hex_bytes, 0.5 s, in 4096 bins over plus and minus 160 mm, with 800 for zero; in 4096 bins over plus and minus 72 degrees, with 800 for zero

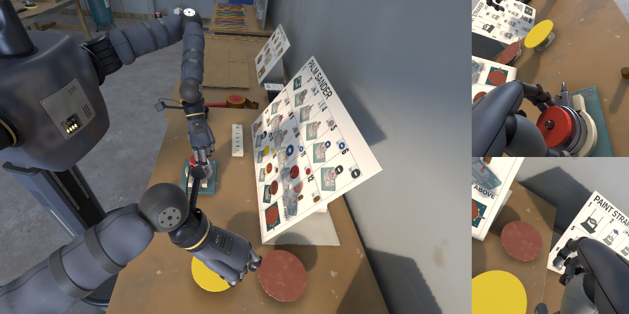R 17 503 192, 0 100 0, 98 0 -20, 38, tips 15 11 114, 15 84 115, 6 43 74, -10 40 66, -21 39 59. L -95 574 565, -1 100 0, -36 -1 93, 67, tips 15 -6 124, 24 -87 126, 7 -88 125, -10 -40 66, -21 -39 60. Base. Camera 656, 4 70 71, 100 -6 0

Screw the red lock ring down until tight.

8008008008008008009AD8008008008008008008008008008008008008008008008077F77FE8058092BF4C8800800800800800800800800800800800800800800800800800800
